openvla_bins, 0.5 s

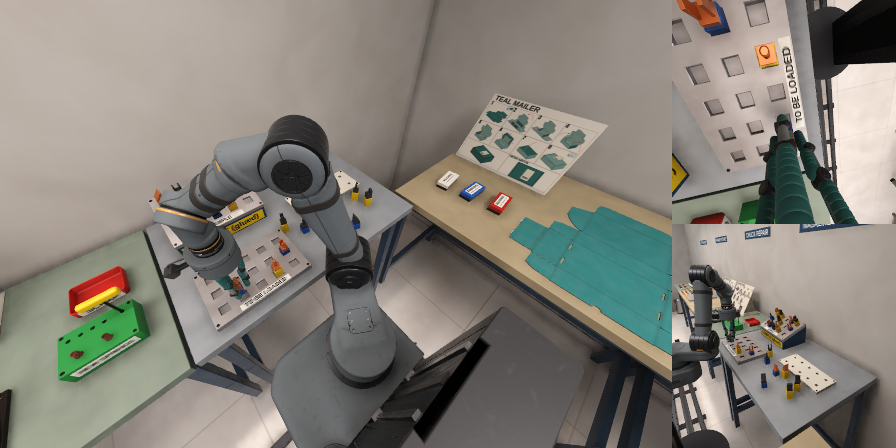R -268 174 618, -1 65 76, 94 27 -22, 30. Base. Camera 652, 0 -66 -75

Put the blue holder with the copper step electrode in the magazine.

129 139 142 128 128 128 41 128 128 128
